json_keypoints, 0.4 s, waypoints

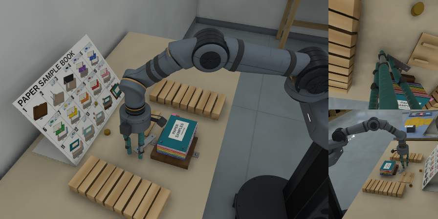R 693 142 21, 4 9 -100, 67 -75 -4, 36. Base. Camera 514 709 832, 9 -69 -72, -99 -13 0
{"arm": {"points": [688.3, 131.8, 140.1, 673.9, 163.3, 21.8, 711.3, 121.5, 19.5]}, "base": [0.0, 0.0, 0.000]}

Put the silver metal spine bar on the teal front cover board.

{"arm": {"points": [697.3, 147.6, 138.1, 683.4, 180.1, 20.0, 720.7, 138.4, 17.4]}}
